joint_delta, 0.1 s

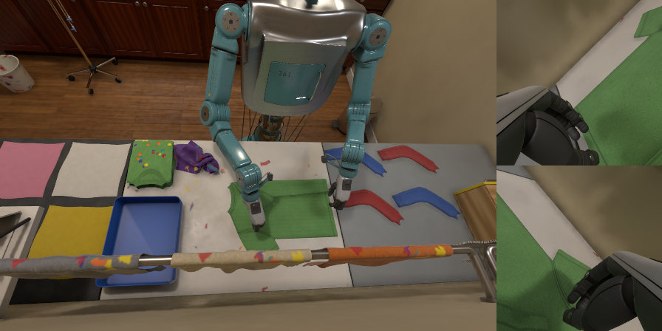R joints 38 14 -35 74 17 -57 18, 593 -136 46, 5 1 -100, 97 22 5, 8, tips 15 36 124, 21 58 125, 4 58 125. L joints 22 16 -25 100 6 -75 28, 514 177 68, 1 0 -100, -100 0 -1, 26, tips 15 -26 125, 21 -67 126, 4 -67 125. Torso joints 370. Base. Camera 783 -246 905, -45 9 -89, 3 100 9

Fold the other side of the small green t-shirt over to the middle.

R518501501493519512476500t500500500i500500499m500500500 L500500500500500500500501t500500500i500500500m500500501 B500500500
